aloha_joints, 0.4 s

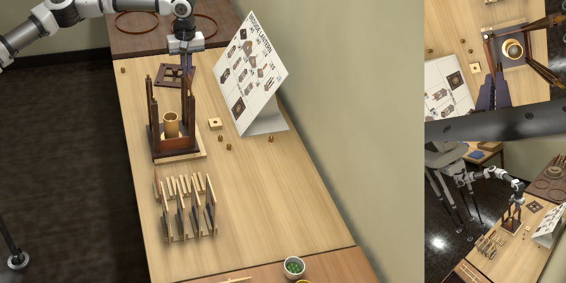R joints -35 105 94 58 70 92 -113, 889 41 307, 1 -10 -100, -100 0 -1, 4. Torso joints 661. Base. Camera 638 -1245 1275, 18 69 -70, 97 -24 2
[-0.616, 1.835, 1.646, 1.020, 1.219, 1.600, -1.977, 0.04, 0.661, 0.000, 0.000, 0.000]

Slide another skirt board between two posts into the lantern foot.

[-0.618, 1.825, 1.652, 1.029, 1.224, 1.587, -1.980, 0.00, 0.661, 0.000, 0.000, 0.000]
